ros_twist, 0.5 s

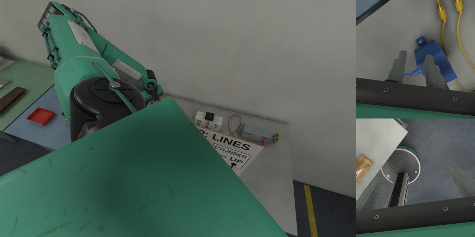R 488 -309 596, 0 0 -100, 0 -100 0, 110. L 307 650 113, 7 6 -100, 100 -5 7, 30. Base. Head 57 56. Camera 92 61 846, 30 47 -83, 84 -54 0

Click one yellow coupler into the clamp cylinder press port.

right_twist: {linear: {x: 0.000, y: 0.001, z: 0.000}, angular: {x: 0.00, y: 0.00, z: 0.00}}
right_gripper: {position: 0.110}
left_twist: {linear: {x: 0.139, y: 0.142, z: -0.079}, angular: {x: -0.08, y: -0.14, z: 0.94}}
left_gripper: {position: 0.030}
cmd_vel: {linear: {x: 0.000, y: 0.000}, angular: {z: 0.000}}
head: {pan: 0.00, tilt: 0.00}
